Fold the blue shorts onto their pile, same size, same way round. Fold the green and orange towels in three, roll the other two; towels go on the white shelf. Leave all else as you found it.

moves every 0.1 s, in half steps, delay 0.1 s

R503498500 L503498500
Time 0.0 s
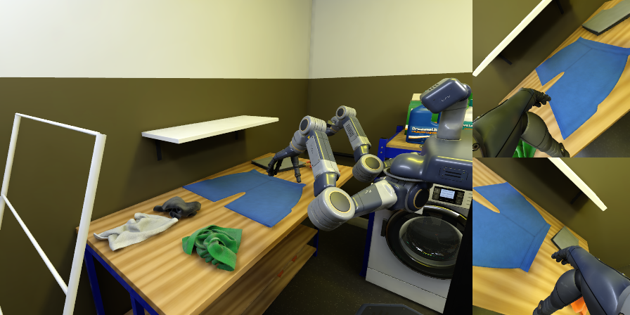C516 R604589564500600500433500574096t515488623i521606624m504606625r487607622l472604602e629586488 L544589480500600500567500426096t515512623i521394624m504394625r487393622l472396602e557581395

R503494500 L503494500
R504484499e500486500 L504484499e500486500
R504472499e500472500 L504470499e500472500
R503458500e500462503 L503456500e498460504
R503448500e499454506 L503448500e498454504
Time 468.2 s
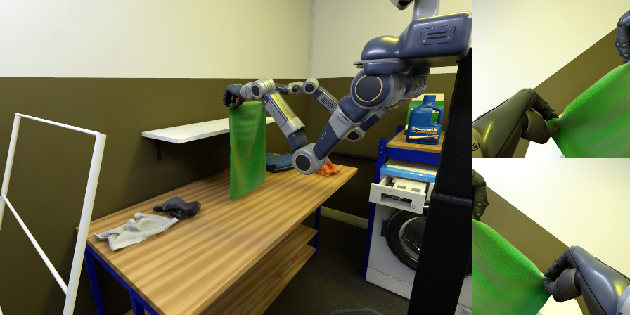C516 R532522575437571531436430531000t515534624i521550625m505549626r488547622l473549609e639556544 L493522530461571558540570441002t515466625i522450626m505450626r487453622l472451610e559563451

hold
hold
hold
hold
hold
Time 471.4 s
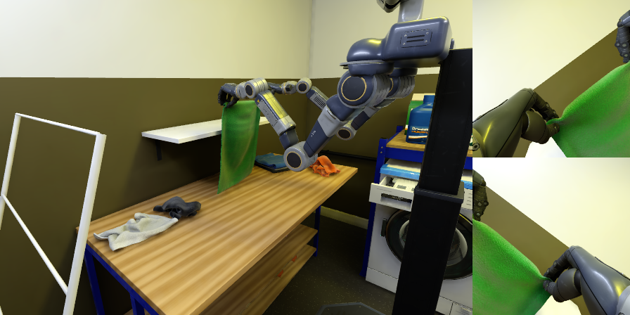C516 R525522584437571531436429531000t515534624i521550625m505549626r488547622l473549609e632556553 L486522539460571558540571441002t515466625i522450626m505450626r487453622l472451610e552563460

hold
hold
hold
hold
hold
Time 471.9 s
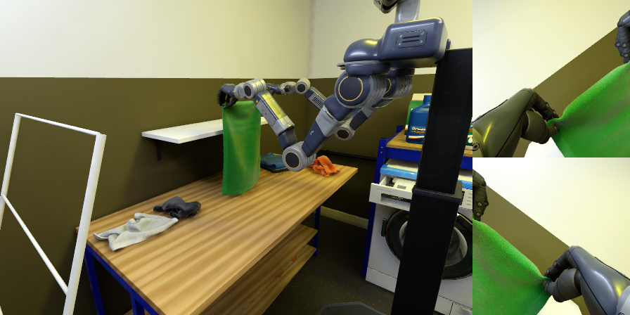C516 R525521584436571531436429531000t515534624i521550625m505549626r488547622l473549609e632556553 L486521539460571558540571441002t515466625i522450626m505450626r487453622l472451610e552563460

hold
hold
R503508490500502500500 L503508490500498500500
R506522485499504498500 L504522482499498498500
R510534480499504496500 L508534477496498498500
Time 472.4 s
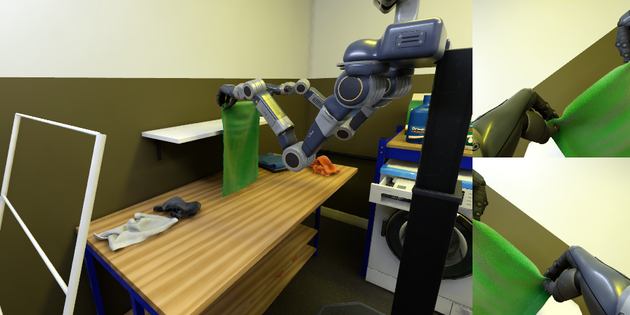C516 R525524583437571531436430532000t515534624i521550625m505549626r488547622l473549609e632558551 L486523538460571558541570441002t515466625i522450626m505450626r487453622l472451610e553565458

R514538475499506496500 L513540473495496496500
R525540469496504495500 L525542469495496496500
R536540468496502495500 L535540467496498498500
R541540467498500494500 L539540466495500496500
R541542465498500494500 L542540466495502496500
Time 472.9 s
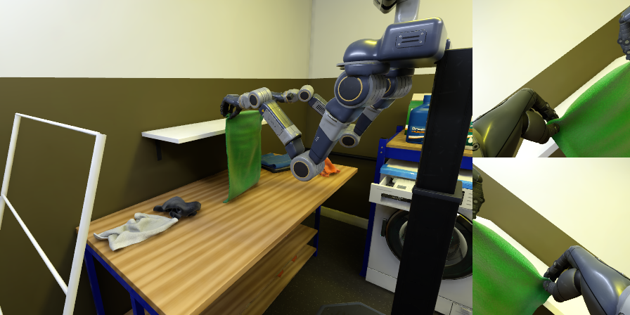C516 R531535576441575532434433535000t515534624i521550625m505549626r488547622l473549609e638567542 L491535530461575554544567440002t515467625i522450626m505451626r487453622l472451610e561572450

R539542466498500494500 L538542467495500496500
R536542468497500492500 L536544468494500495500
R535544469495500494500 L536544468494500495500
R535546469495500494500 L536544468494500495500
R536544468497500492500 L536544468495500496500
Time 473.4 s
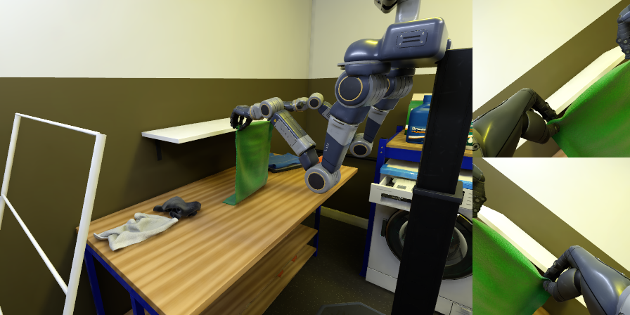C516 R542547567446579529431439538000t515534624i521550625m505549626r488547622l473549609e646575529 L502547522464579550547561436002t515467625i522450626m505451626r487453622l472451610e570578438

R536544468497500492500 L536544468495500496500
R536546468497500492500 L535544469494500495500
R535546469497500492500 L535544469492500496500
R535546469497500492500 L535546469492500496500
R535544469495500494500 L536544468494500495500
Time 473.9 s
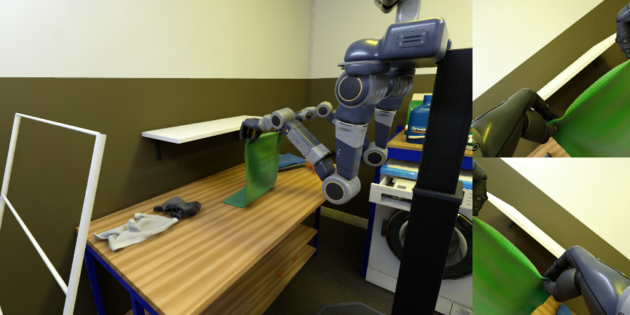C516 R551560559451583527427445540000t515534624i521549625m505549626r488547622l473549609e653580509 L512560513467583545549555433002t515467625i522450626m505451626r487453622l472451610e581581424

R536544468495500494500 L536544468494502495500
R536544468496500491500 L536544468492502493500
R536544468496500491500 L536544468491500494500
R537544470496500491500 L535544469491500494500
R537544470496500491500e507482418 L535544469492500493500
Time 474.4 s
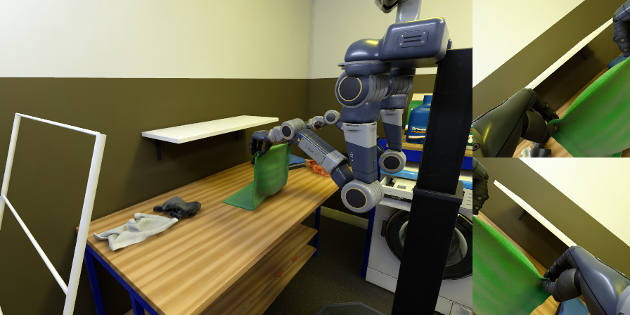C516 R561573550458588523423452542000t515534624i521549625m505549626r488547622l473549609e657579485 L521573504472588539551548429002t515467625i522450626m505451626r487453622l472451610e590579411

R535544469496498491500e506478424 L535544469492500493500
R535546469496500491500 L535546469491500494500
R535546469496500491500 L536546471491500494500
R536546471494500489500 L536546471491500494500
R536546471494500489500e524476462 L536546471491500494500
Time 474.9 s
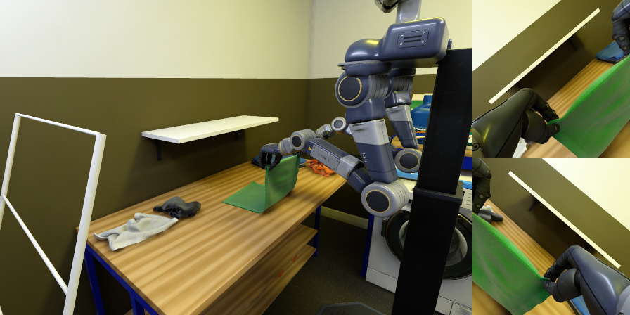C516 R571586542465592519419461543000t515534624i521549625m505549626r488547622l473549609e660572466 L531586496477592532554539425002t515467625i522450626m505451626r487453622l472451610e598575398

R536548471494500489500e533478471 L536546471491500494500
R535548469494500489500 L536548468490500493500
R533548471494500489500 L535550469490500493500
R531550475494500489500e523482481 L531550475490500493500
R523550481493500488500e517490493 L523548481490500493500
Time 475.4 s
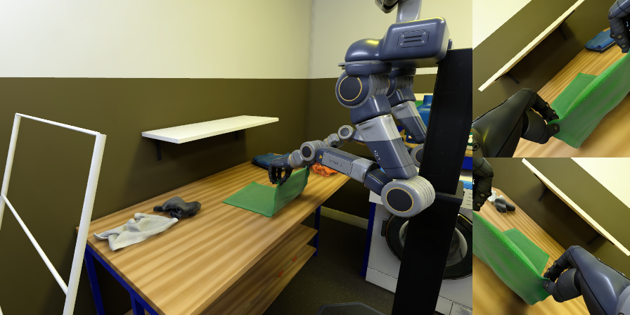C516 R580600533475596514416471545000t515534624i521549625m505549626r488547622l473549609e668565459 L541600488483596523556529422002t515467625i522450626m505451626r487453622l472451610e604569389

R516548488493500488500t503529488e503498498 L515546486488500491500
R510540493494500489500 L508540494490500493500
R505530496496500491500 L503530498492500493500
R502516499498500494500 L503516498495500496500
hold
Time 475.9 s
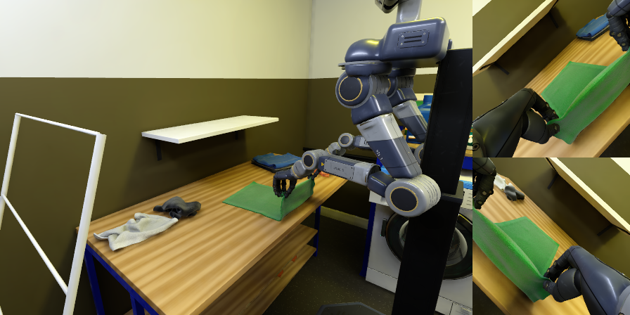C516 R584611530484598509413482547000t515534624i521549625m505549626r488547622l473549609e667566459 L544611485490598515558518420002t515467625i522450626m505451626r487453622l472451610e604570389

hold
L500498500
hold
hold
R500498503
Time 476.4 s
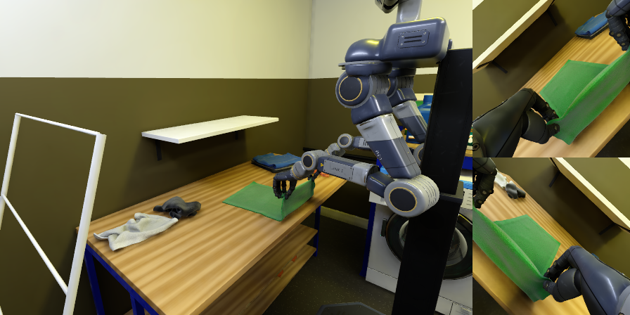C516 R584611530485598509413482547000t515534624i521549625m505549626r488547622l473549609e667566459 L544611485490598514558518420002t515467625i522450626m505451626r487453622l472451610e604570389

R501500504 L498500501
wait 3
L502498499
R500498500
R495498504499500498500 L498500501499500498500
R488500511498500497500 L495502504496498498500
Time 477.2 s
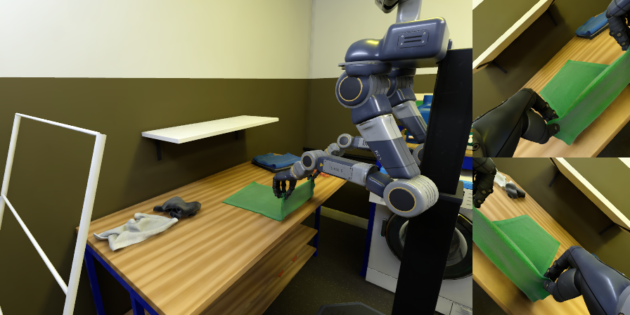C516 R583611531485598509413483547000t515534624i521549625m505549626r488547622l473549609e666567460 L544611485490598514558517420002t515467625i522450626m505451626r487453622l472451610e603570390

R479504518495500494500 L492506506495496496500
R472506523496500491500 L490508510492494493500
R469508525496498491500 L485510514491494492500
R467512527494498489500 L484512515490494493500
R465514526494500489500 L484514515490494493500
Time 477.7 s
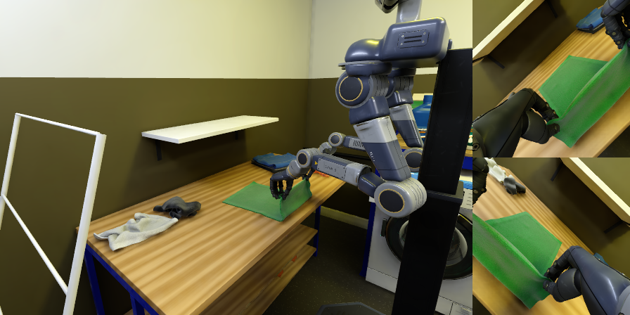C516 R576613536492600504412491547000t515534624i521549625m505549626r488547622l473549609e660575474 L540613488495600507562509422002t515467625i522450626m505451626r487453622l472451610e599575398

R466516525494500489500 L482516516492494493500
R469520525494498489500 L479518515491496492500
R469522525494498489500 L479520515490496493500
R468524524494498489500 L482520516490496493500
R469524523496498491500 L482522516491496492500
